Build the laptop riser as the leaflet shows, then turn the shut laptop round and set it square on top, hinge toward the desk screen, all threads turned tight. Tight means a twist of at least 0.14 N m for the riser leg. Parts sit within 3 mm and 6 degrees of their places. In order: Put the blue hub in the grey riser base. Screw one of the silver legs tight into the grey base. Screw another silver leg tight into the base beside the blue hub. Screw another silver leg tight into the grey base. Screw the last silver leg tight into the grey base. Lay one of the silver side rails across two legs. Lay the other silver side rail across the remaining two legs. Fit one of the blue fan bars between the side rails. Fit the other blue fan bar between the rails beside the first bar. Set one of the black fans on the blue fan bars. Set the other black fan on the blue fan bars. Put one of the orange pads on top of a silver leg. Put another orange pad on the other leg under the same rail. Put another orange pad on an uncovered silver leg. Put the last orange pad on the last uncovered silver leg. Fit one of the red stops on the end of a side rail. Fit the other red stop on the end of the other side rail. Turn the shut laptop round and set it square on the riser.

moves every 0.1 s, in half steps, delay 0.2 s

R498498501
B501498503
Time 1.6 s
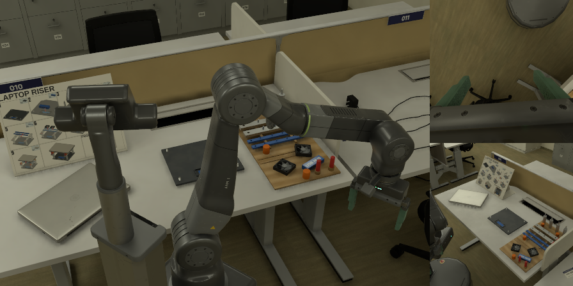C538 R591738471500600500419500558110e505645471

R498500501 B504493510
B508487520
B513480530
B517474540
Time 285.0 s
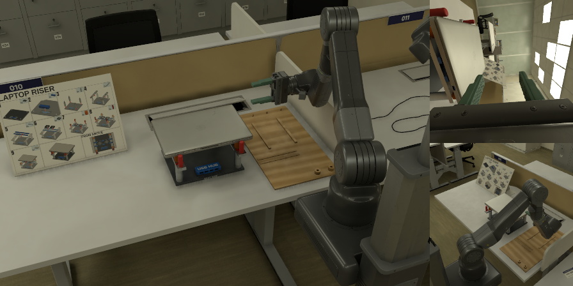C538 R524745631406500467500400500060e586668603

hold
hold
hold
hold
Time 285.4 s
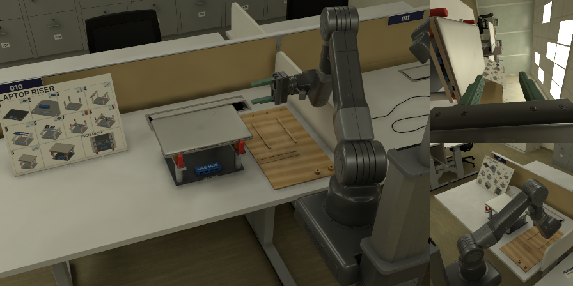C538 R524745631406500467500400500060e586668603

done
